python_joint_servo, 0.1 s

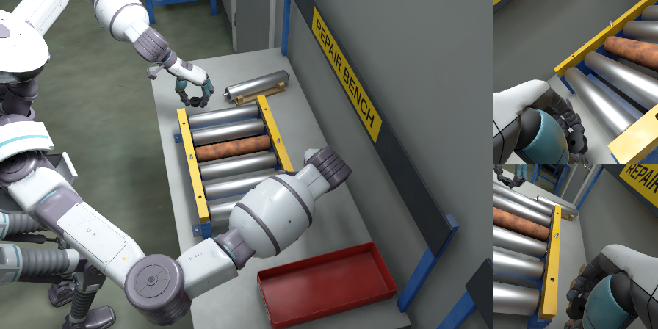R joints 135 76 -91 85 117 -70 -44, 738 -527 165, 0 1 -100, 64 77 0, 28, tips 19 32 152, 34 78 154, 9 84 155. L joints 139 43 -103 126 63 -62 66, 656 13 93, 0 -1 -100, -89 45 0, 28, tips 20 -33 153, 34 -81 155, 8 -81 154. Torso joints 290. Base. Camera 178 -1118 1224, 33 54 -77, 85 -52 -1
right.servo_j([2.363, 1.328, -1.594, 1.490, 2.040, -1.230, -0.759])
right.gripper.move(0.028)
right.move_thumb(0.019, 0.032, 0.152)
right.move_index(0.034, 0.078, 0.154)
right.move_middle(0.009, 0.084, 0.155)
left.servo_j([2.430, 0.750, -1.794, 2.198, 1.091, -1.084, 1.145])
left.gripper.move(0.028)
left.move_thumb(0.020, -0.033, 0.153)
left.move_index(0.034, -0.081, 0.155)
left.move_middle(0.008, -0.081, 0.154)
torso.move(0.290)
base.move(0.000, 0.000, 0.000)

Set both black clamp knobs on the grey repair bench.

right.servo_j([2.307, 1.390, -1.600, 1.521, 1.974, -1.125, -0.663])
right.gripper.move(0.013)
right.move_thumb(0.023, 0.057, 0.145)
right.move_index(0.032, 0.068, 0.151)
right.move_middle(0.008, 0.069, 0.149)
left.servo_j([2.356, 0.779, -1.831, 2.174, 1.033, -0.988, 1.045])
left.gripper.move(0.013)
left.move_thumb(0.025, -0.067, 0.141)
left.move_index(0.031, -0.062, 0.149)
left.move_middle(0.008, -0.065, 0.147)
torso.move(0.295)
